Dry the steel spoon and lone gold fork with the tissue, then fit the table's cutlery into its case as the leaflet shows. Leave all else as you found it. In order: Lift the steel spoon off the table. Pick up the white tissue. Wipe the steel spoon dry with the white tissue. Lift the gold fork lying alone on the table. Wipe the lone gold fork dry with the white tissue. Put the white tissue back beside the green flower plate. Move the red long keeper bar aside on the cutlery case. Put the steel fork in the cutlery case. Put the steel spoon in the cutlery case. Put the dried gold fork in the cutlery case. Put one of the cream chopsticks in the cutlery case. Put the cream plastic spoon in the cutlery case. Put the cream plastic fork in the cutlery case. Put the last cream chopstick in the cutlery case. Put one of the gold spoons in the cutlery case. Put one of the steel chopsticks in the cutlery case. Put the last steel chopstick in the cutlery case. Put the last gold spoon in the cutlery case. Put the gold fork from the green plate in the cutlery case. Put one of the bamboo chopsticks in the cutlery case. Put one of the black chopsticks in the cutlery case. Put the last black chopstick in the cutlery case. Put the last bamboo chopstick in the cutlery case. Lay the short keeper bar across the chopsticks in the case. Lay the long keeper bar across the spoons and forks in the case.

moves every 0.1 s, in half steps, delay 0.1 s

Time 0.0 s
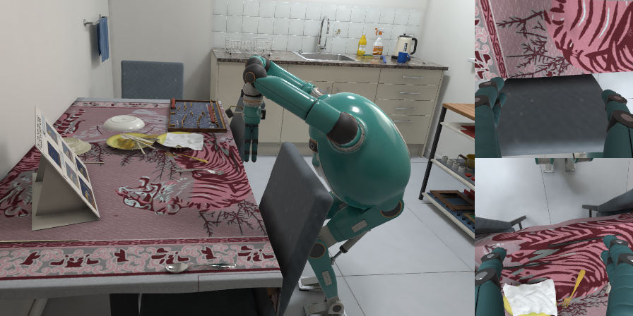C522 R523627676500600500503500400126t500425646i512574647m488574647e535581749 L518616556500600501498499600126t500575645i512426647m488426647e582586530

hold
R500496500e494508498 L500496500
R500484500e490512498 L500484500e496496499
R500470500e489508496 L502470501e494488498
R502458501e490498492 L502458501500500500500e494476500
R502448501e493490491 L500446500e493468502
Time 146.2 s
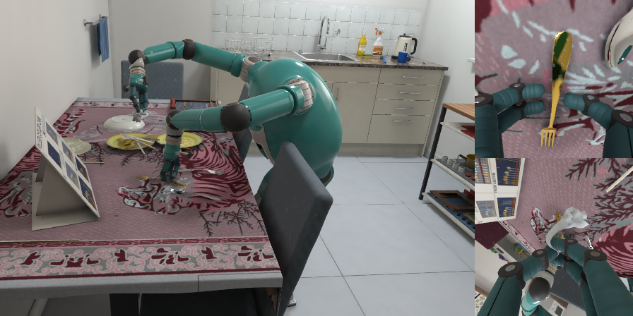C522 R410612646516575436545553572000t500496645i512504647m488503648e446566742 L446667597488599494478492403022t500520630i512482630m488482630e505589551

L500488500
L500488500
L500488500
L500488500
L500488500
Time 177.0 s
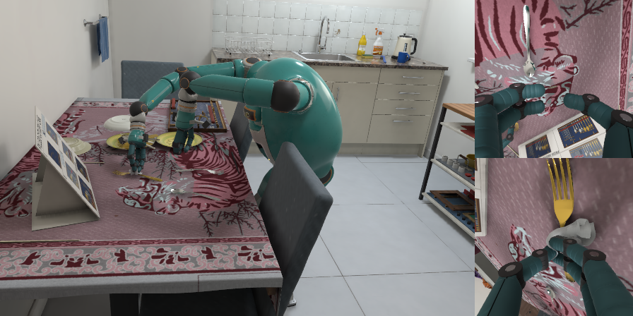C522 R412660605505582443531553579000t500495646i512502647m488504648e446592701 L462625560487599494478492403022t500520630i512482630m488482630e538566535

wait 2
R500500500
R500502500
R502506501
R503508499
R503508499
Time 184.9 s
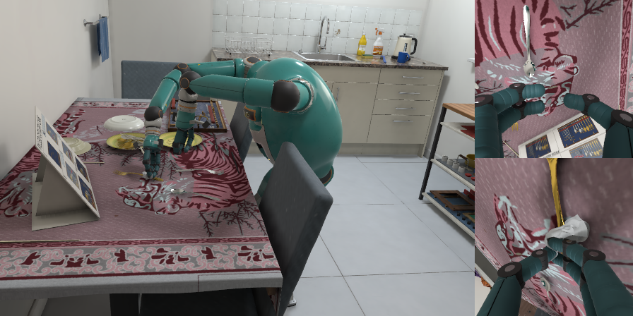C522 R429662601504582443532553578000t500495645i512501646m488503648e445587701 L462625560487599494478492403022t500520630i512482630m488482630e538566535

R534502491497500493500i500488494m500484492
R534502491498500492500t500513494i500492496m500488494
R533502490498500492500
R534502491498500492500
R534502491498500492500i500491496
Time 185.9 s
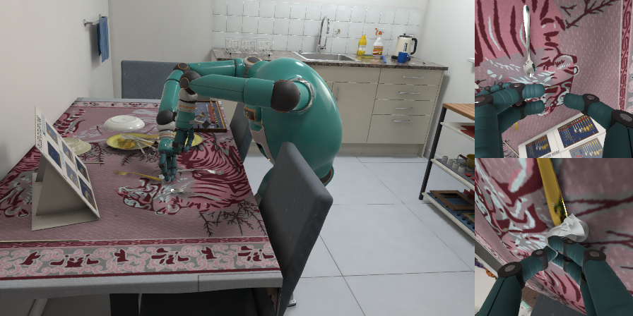C522 R446663597513579441538552577000t500495646i512502646m488503648e446586699 L462625560487599494478492403022t500520630i512482630m488482630e538566535

hold
hold
R509478504
R513454513
R488434540502500508500
R459432567504498512500
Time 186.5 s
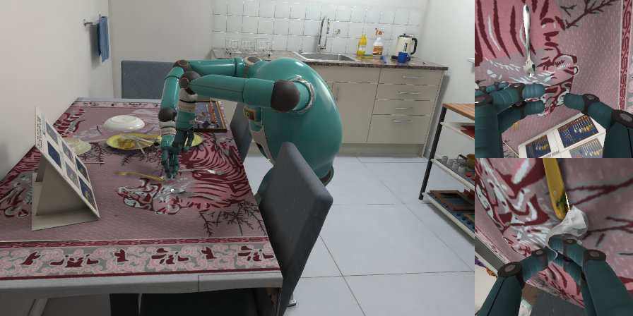C522 R447657599512579440537552577000t500495646i512502646m488503648e445578703 L462625560487599494478492403022t500520630i512482630m488482630e538566535

R442446572504498512500t500515493i500490495m500486493
R439470561503500509500t500517491i500488494m500484492
R452488538502500508500t500516492m500485493
R470498521501500506500t500513494i500491496m500487494
R485500509
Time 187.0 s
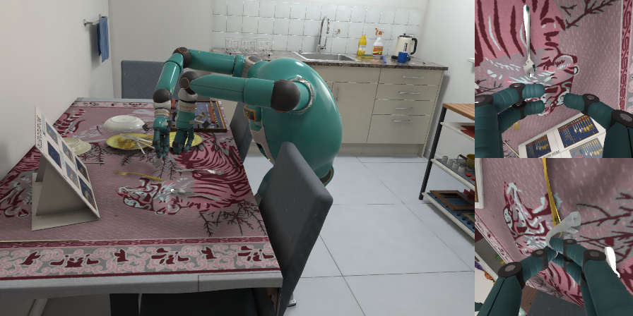C522 R434647614505582442532553578000t500495646i512502646m488503648e443572715 L462625560487599494478492403022t500520630i512482630m488482630e538566535

R493500503502500501500
hold
hold
hold
hold
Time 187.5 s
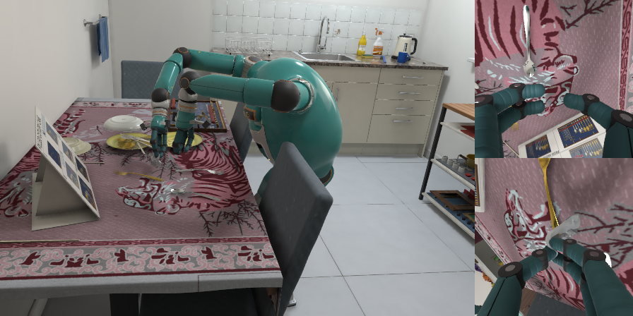C522 R432647615504582443532553579000t500495646i512502646m488503648e443572716 L462625560487599494478492403022t500520630i512482630m488482630e538566535

hold
hold
hold
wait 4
R501512491
R501528479
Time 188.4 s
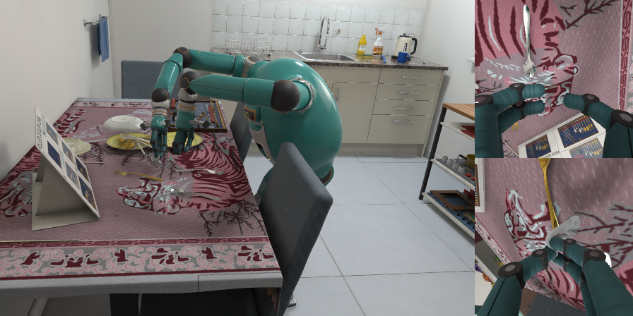C522 R432648614504582443532553579000t500495646i512502646m488503648e443573715 L462625560487599494478492403022t500520630i512482630m488482630e538566535

R502544468
R497550460498500499500
R493546460
R491534463500500500500
R491522470
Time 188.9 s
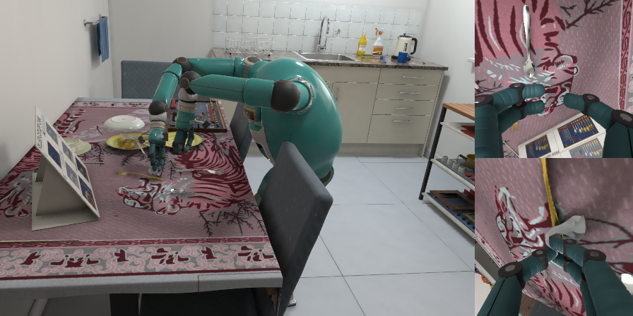C522 R431658606505582443532553579000t500495646i512502646m488503648e444582707 L462625560487599494478492403022t500520630i512482630m488482630e538566535

R493514481
R494506491
hold
R500500500
hold
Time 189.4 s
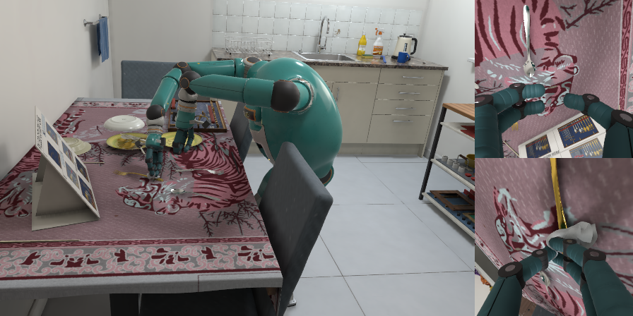C522 R430661602505582443532553579000t500495646i512502646m488503648e445586702 L462625560487599494478492403022t500520630i512482630m488482630e538566535

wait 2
R500504500
R501506498
R503508499
R506508499
R516508498499500497500
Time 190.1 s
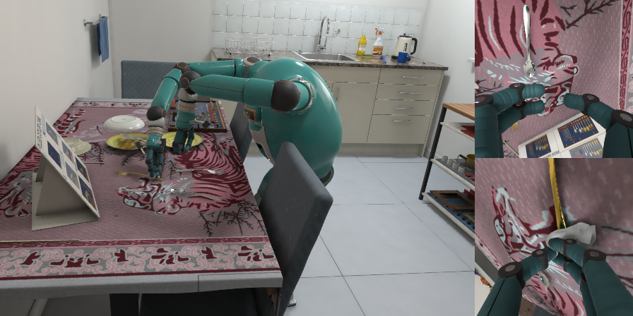C522 R430662602504582443532553579000t500495646i512502646m488503648e445587702 L462625560487599494478492403022t500520630i512482630m488482630e538566535

R525510495499500494500
R530510494498500492500t500515492i500489495m500486493
R533508493498500492500t500518490i500488493m500484491
R533506493498500492500t500520488i500486492m500482490
R526504493500500493500t500522487i500484491m500480489
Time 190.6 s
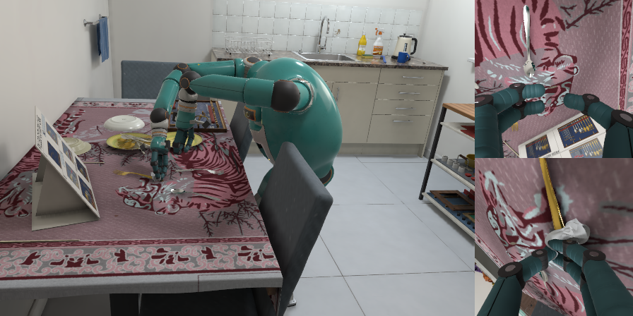C522 R437663600509580441534553578000t500495646i512502646m488503648e445587701 L462625560487599494478492403022t500520630i512482630m488482630e538566535

R506502499499500497500t500525485i500482490m500478488
R485502505501500503500t500525484i500481489m500477487
R473504509503500507500t500520488i500485492m500481490
R477508506503500507500t500522487i500484491m500480489
R496512502502500501500t500524485i500482490m500478488
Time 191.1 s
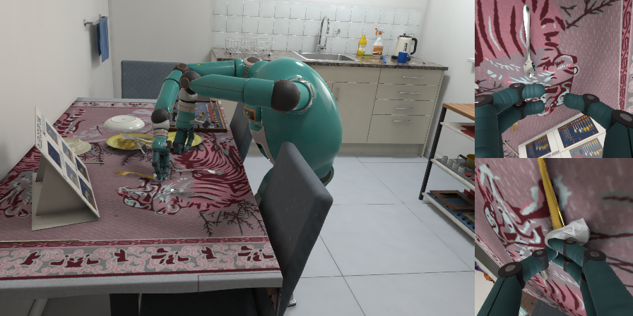C522 R436663600508581442534553578000t500495645i512502646m488503648e445587701 L462625560487599494478492403022t500520630i512482630m488482630e538566535

R513514499500500496500t500526484i500481490m500477487
R527514496500500493500
R532510495498500492500
R534508496498500492500
R532506495500500493500
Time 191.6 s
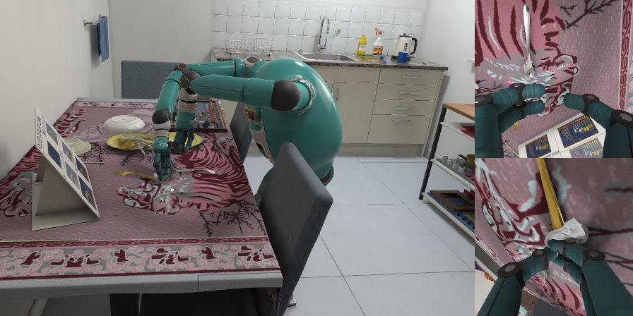C522 R440664599510580441536553577000t500495645i512501646m488503648e446588701 L462625560487599494478492403022t500520630i512482630m488482630e538566535

R528502494i500481489
R523500494
R514500497t500525484
Rt500520489i500486493m500482491
Rt500514493i500491495m500487493
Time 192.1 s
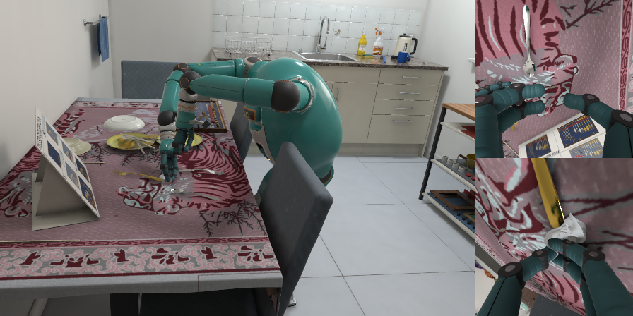C522 R446664598512580441537552577000t500495645i512501646m488503648e446587699 L462625560487599494478492403022t500520630i512482630m488482630e538566535

Rt500513494i500492496m500488494
R503494502
R511472505i500491496m500487494
R508446517499498502500
R476428549500498507500
R445428574502500511500
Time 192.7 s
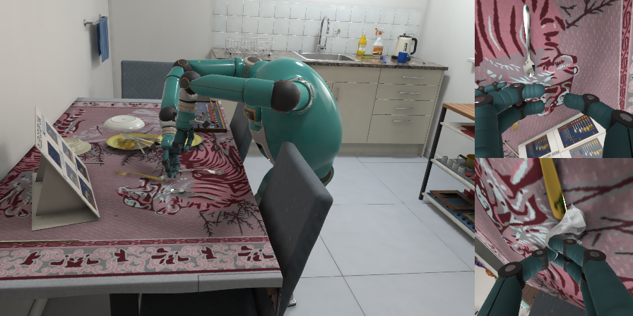C522 R447658600512580441537552577000t500495646i512502646m488503648e445581702 L462625560487599494478492403022t500520630i512482630m488482630e538566535

R431442574504500512500t500515492i500490495m500486493
R436462559503498509500t500517491i500488494m500483492
R453478536t500519490i500487493m500482491
R471490519501500503500t500513494i500491496m500487494
R487498508
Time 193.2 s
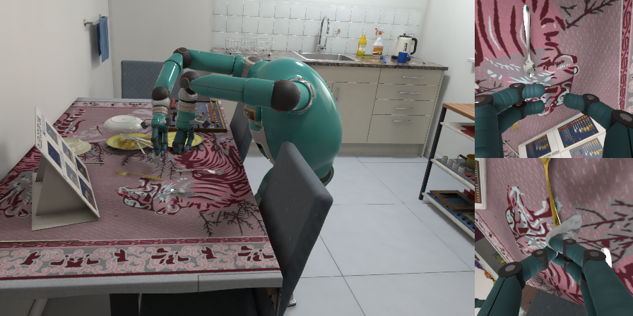C522 R433645616506581442532554578000t500495646i512502646m488503648e443573718 L462625560487599494478492403022t500520630i512482630m488482630e538566535

R495500504502500501500
hold
hold
hold
hold
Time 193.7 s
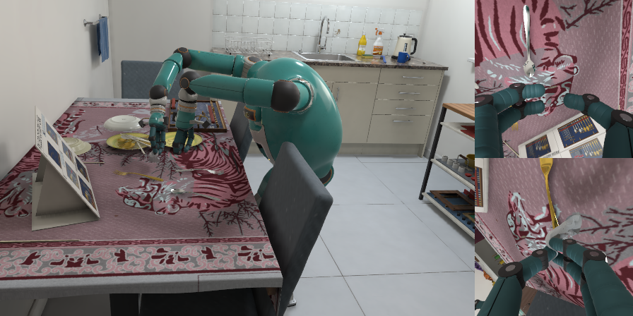C522 R431644617505582443531553579000t500495646i512502646m488503648e443573719 L462625560487599494478492403022t500520630i512482630m488482630e538566535

R504494519504500500500 L515486488499506497500
R508488546509500501500 L533472471500514496500
R513480582518500502500 L557452449500526493500
R519480610525498502500t500514492i500490495m500486493e514442564 L578440431501538491500
R521482626527498503500t500517491i500488494m500484492 L592434421501542491500
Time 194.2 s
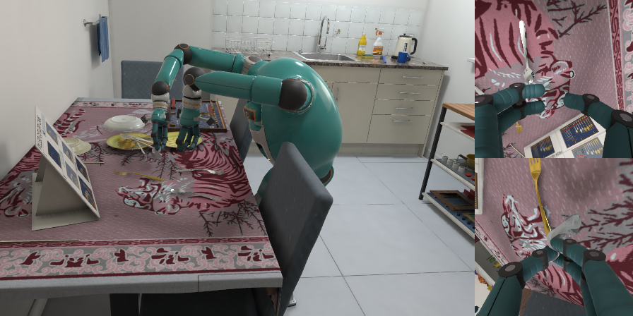C522 R433642630504587450531546583000t500495646i512502646m488503648e445564729 L471617552491599496464493407022t500520630i512482630m488482630e550562533

R522490628528500501500t500519489i500486493m500482491 L594438418499544490500
R521496630528500501500t500522487i500484492m500480489 L593444419499544490500
R521500633529498502500t500524486i500483491m500478488 L589448422502542489500
R521502633529498502500t500526483i500481489m500477486e532472568 L578460431503536492500
R522506631531500501500e534474562 L562472445502532494500
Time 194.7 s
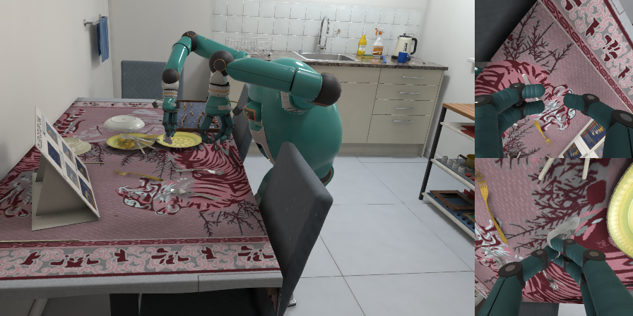C522 R439640665502596473530525592000t500495646i512502646m488503648e452555750 L495602531497600499431497428022t500520630i512482630m488482630e571559535

R521520626529500502500 L543484463500522496500
R520536620528498501500m500477487 L524490477500514496500
R517548599523498501500t500524486i500483491m500479488 L511496490
R511554574519500500500t500521487i500485492m500481489
R510552547513500501500t500519489i500487493m500482491
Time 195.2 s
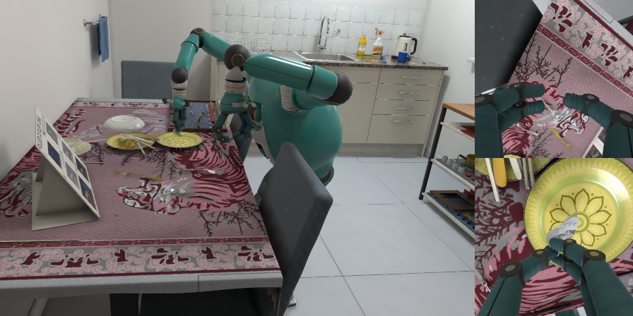C522 R444647693501600493529506595000t500495645i512501646m488503648e458555761 L504598524500600501421500439022t500520630i512482630m488482630e575558536

R508548529507500500500t500513493i500491496m500487494
R503540514i500492496e491512492
R500530507t500513494
R502516501
R502506501
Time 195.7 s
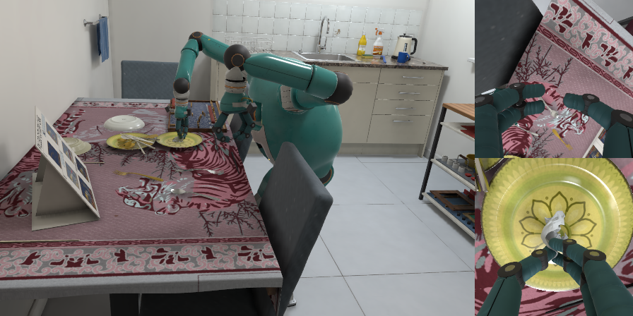C522 R445659701501600500529500596000t500495646i512502646m488503648e456559762 L504598524500600500421500438022t500520630i512482630m488482630e575558536

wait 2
Rm500487494
Rm500488494
Rt500505496i500499498m500496496
Rt500490499i500513501m500511499
Rt500479500i500523501m500521499
Rt500478500i500524501m500523499
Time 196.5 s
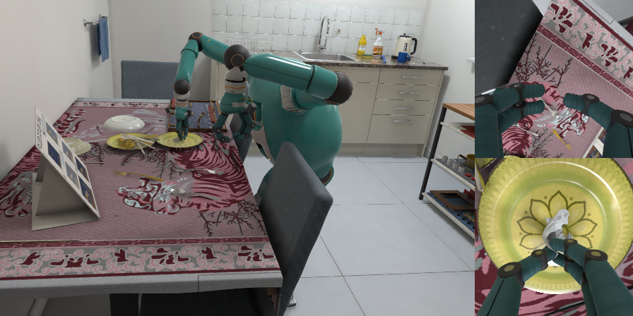C522 R445659701501600500529500596000t500491645i512507646m488507647e456559762 L504598524500600500421500438022t500520630i512482630m488482630e575558536

Ri500516501m500517500
Rt500494500i500507500m500508500
Rm500502500
R500496500
R500478500
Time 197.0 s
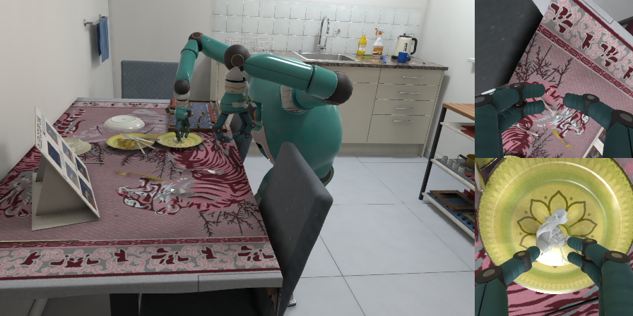C522 R445659701501600500529500596037t500473645i512526647m488526647e456559762 L504598524500600500421500438022t500520630i512482630m488482630e575558536

R498456499
R499436502
R497426501
R500442500
R500464500
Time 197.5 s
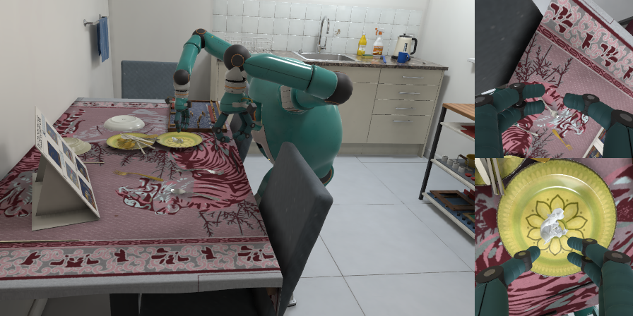C522 R445645701500600499529501596036t500473645i512526647m488526646e461554767 L504598524500600500421500438022t500520630i512482630m488482630e575558536

R500484500
R498494499e502490497
hold
hold
R504500524502506501500t500503500i500497500m500497500
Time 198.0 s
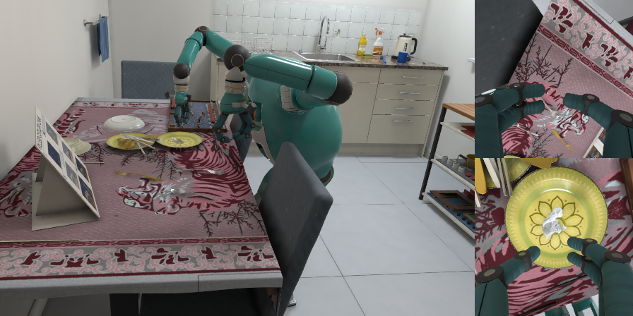C522 R445642701501600499529500596036t500473645i512526647m488526646e462552767 L504599524500600500421500438022t500520630i512482630m488482630e575558536

R511498553502514501500t500506499i500495499m500496499
R519498591500524500500t500503500i500497500m500497500
R523498622500532500500t500507498i500494499m500495499
R528498637502536501500t500499501i500500501m500500501
R530500641503538499500i500501500
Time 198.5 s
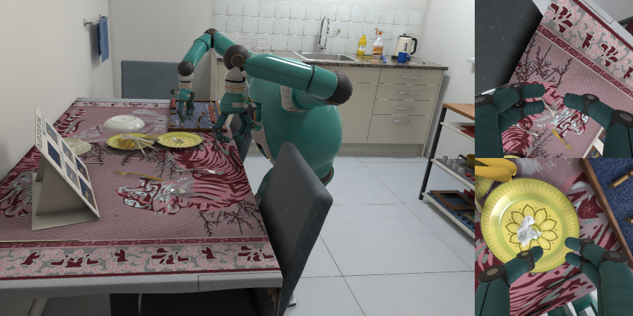C522 R449641719500600499544501590028t500477645i512522646m488522646e476557783 L504599524500600500421500438022t500520630i512482630m488482630e575558536

R531502639503538499500t500497501e642560578
R530504641503538499500e644560557
R531504639503536499500e638552537
R531504639503536499500e624522518
R531504639503536499500e608482503
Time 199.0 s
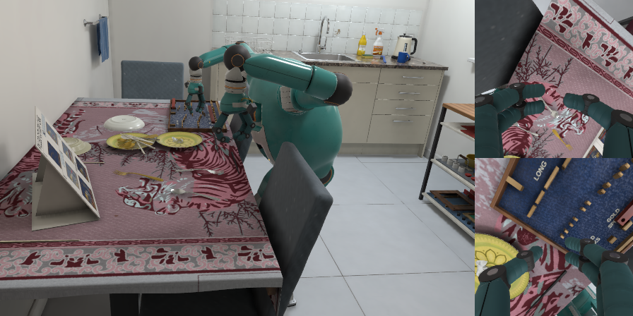C522 R458643759500600499574500567030t500476645i512523646m488523647e520573803 L504598524500600500421500438022t500520630i512482630m488482630e575559536

R531502637503536499500e582452491
R531504637503536499500e563436484
R529508636502536501500e539430480
R529514636502534501500e514432478
R527520627503534499500e494450484
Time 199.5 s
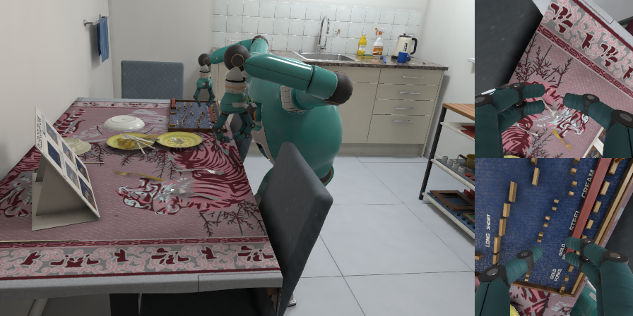C522 R466645795500600499592500538030t500476645i512523646m488523647e535557799 L504598524500600500421500438022t500520630i512482630m488482630e575558536

R525522609503530499500e483468489
R520520587502522501500e482484495
R514516559502514501500e486494500
R509510534500510500500e488496500
R504504517
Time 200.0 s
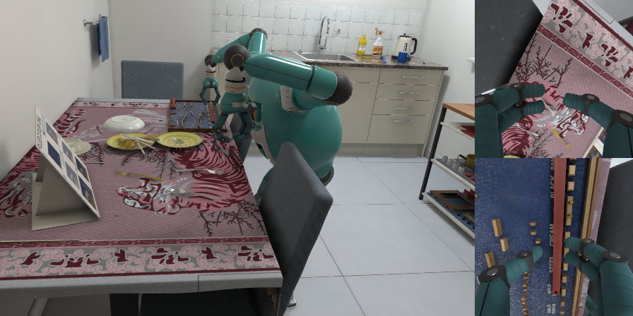C522 R471650819500600499598500517030t500476645i512523646m488523647e531553798 L504598524500600500421500438022t500520630i512482630m488482630e575558536

hold
hold
hold
R498500499
R492502495 B499500498
R482502488500498500500 B496499495
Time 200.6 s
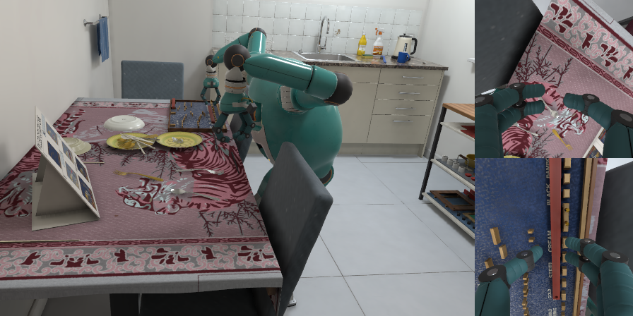C522 R471650820500600499599500516030t500476645i512523646m488523647e531553798 L504598524500600500421500438022t500520630i512482630m488482630e575558536

R471500482500496500500 B493498492
R465500477500496500500 B491498490
R454502471500496500500 B489498487
R448502466500494500500 B487497485
R441500462500492500500e461512507 B486497483
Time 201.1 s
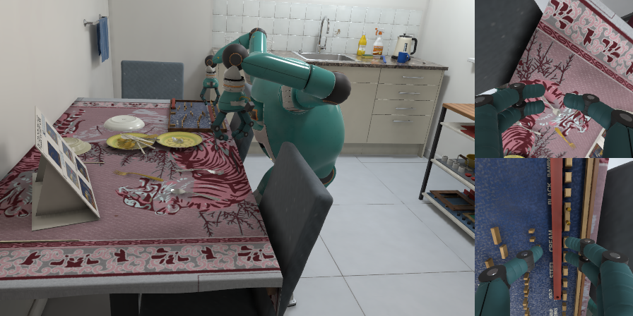C522 R471650819501600499599499516030t500476645i512523646m488523647e532553802 L502598529500600500419500441022t500520630i512482630m488482630e573558538

R439502462500492500500e459514506 B485497482
R438502463500494500500e457512503 B485497482
R442502464500494500500 B486497483
R445500464499494502500 B487497484
R451500468499494502500 B488498486
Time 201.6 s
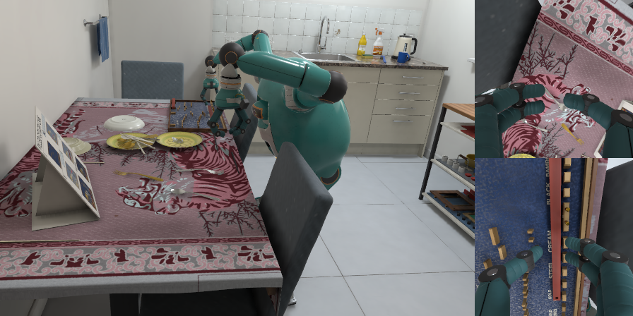C522 R471650820501600500599499516030t500476645i512523646m488523647e535556808 L500599536500600500416500446022t500520630i512482630m488482630e572558540

R459502475 B490498488
R469500481500496500500 B493498490
R479500488 B495499494
R487500494 B498500497
hold
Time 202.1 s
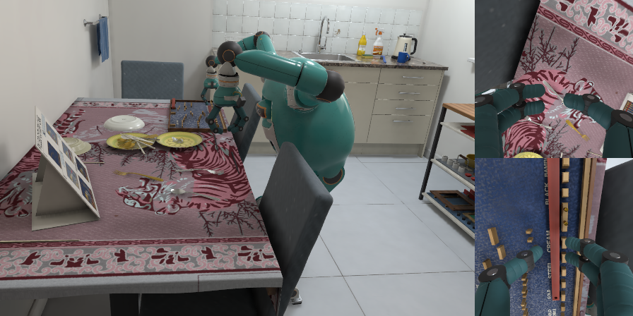C522 R472650820501600499599499516030t500476645i512523646m488523647e537558812 L499598541500600500413500450022t500520630i512482630m488482630e571558543

hold
hold
hold
hold
hold
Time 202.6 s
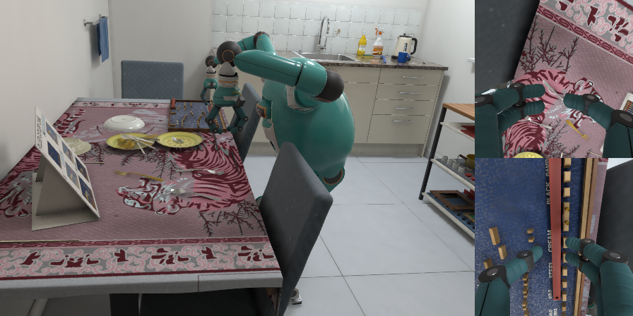C522 R472650820501600500599500516030t500476645i512523646m488523647e537558812 L499598541500600500413500450022t500520630i512482630m488482630e571558542

hold
R501498494500482500500
R502496486500462500500
R504492478500440500500
R505492471498422499500
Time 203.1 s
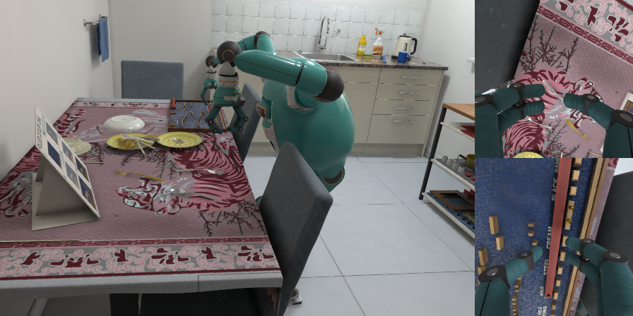C522 R472649818500600500594500534030t500476645i512523646m488523647e538558812 L499598541500600500413500450022t500520630i512482630m488482630e571558543

R504492467499412497500
R503494464501410498500e510504502
R505496465500412500500
R505496465498412499500
R505498465499410497500
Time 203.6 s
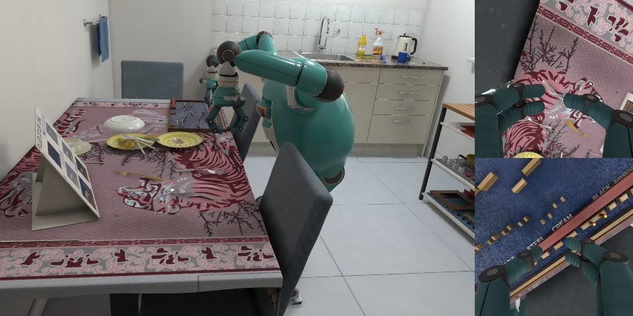C522 R473647809500600500541500591030t500476645i512523646m488523647e540558812 L499598541500600500413500450022t500520630i512482630m488482630e571558543

R505500465498410499500
R505502465500410500500
R504500467500412500500e504506502
R503500464499412497500e501508503
R505502465499412497500e499506502
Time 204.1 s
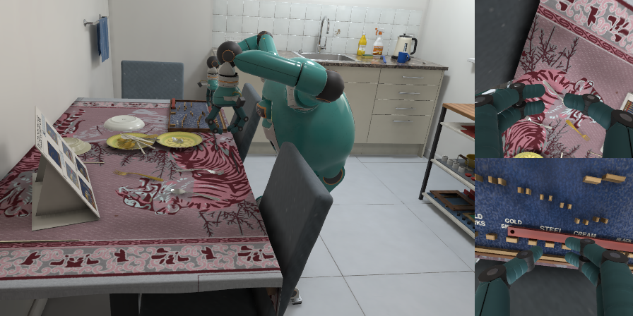C522 R475647799500600500452500588030t500476645i512523646m488523647e541558812 L499599541500600500413500450022t500520630i512482630m488482630e570559543

R505506465500412500500
R505510465500410500500
R505514465499410497500
R504518467499412497500
R505518471500422500500
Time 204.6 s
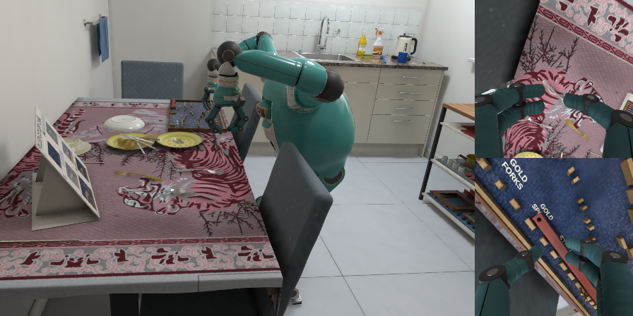C522 R476650790500600500405500532030t500476645i512523646m488523647e539558812 L499598541500600500413500450022t500520630i512482630m488482630e571559543

R503518475500436500500
R501512483500454500500
R502508490500472500500
R502504496500488500500
hold
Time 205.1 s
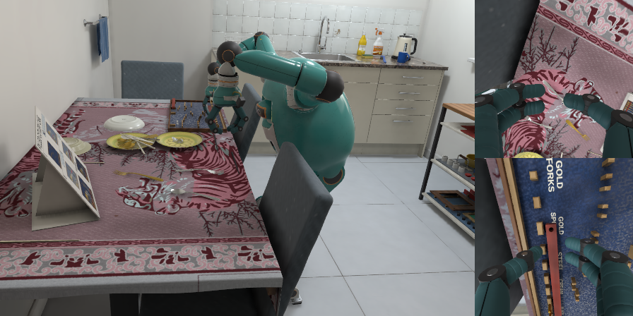C522 R477653786500600500401500487030t500476645i512523646m488523647e536559812 L499598541500600500413500450022t500520630i512482630m488482630e570559543

hold
R502520501
R504538502
R505540503
R503532504
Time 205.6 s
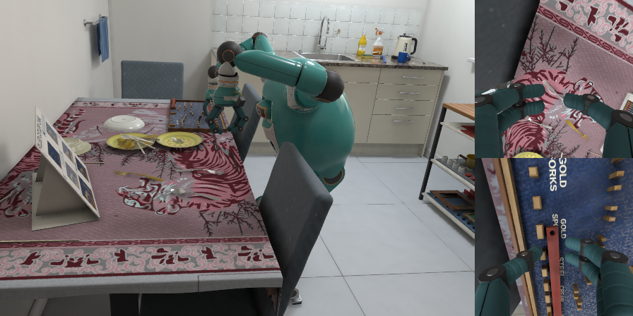C522 R477659786500600500401500487030t500476645i512523646m488523647e534560812 L499598541500600500413500450022t500520630i512482630m488482630e571559543

R502524501
R502520501498498499500
R500512500
R500504500500500500500
hold
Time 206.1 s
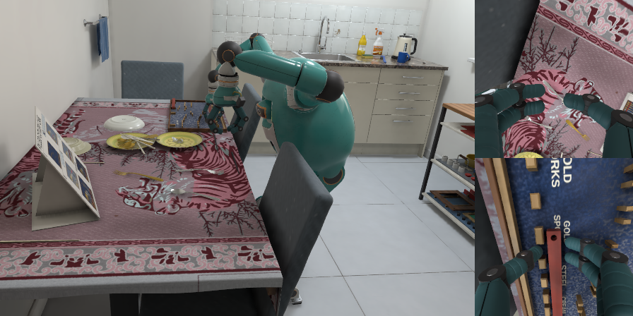C522 R478663786500600500401500487030t500476645i512523646m488522647e531560812 L499598541500600500413500450022t500520630i512482630m488482630e571558543

hold
Rt500504500i500497500m500496500
Rt500505500i500496500m500495500
hold
Rt500505500i500496500m500495500
Rt500505500i500496500m500495500
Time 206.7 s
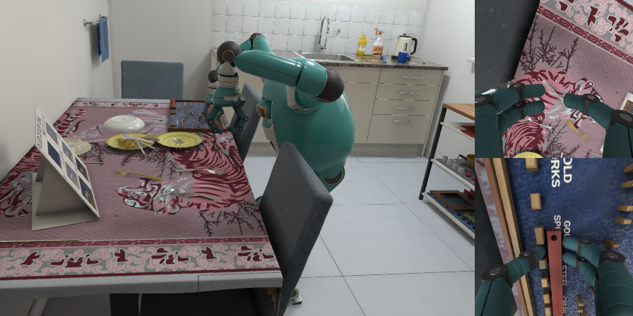C522 R478663786500600500401500487023t500480645i512520646m488519647e531560812 L499598541500600500413500450022t500520630i512482630m488482630e570559543

Rt500505500i500496500m500495500
Rt500505500i500496500m500495500
Rt500501500i500496500m500499500
Ri500495500
Rt500512495i500493497m500490496
Rt500523489i500485493m500482492
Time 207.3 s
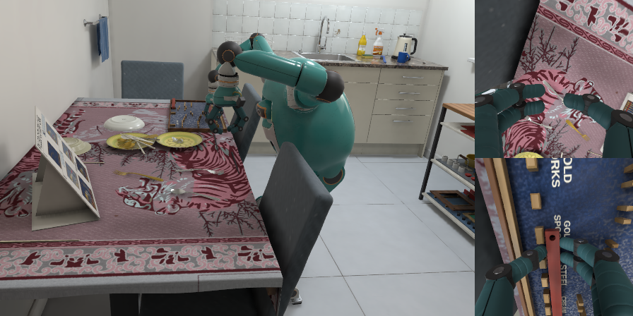C522 R478663786500600500401500487015t500483646i512515647m488515647e531560812 L499599541500600500413500450022t500520630i512482630m488482630e570559543

Rt500532482i500478489m500475488
hold
hold
Rt500529484
R500498500
R498492499
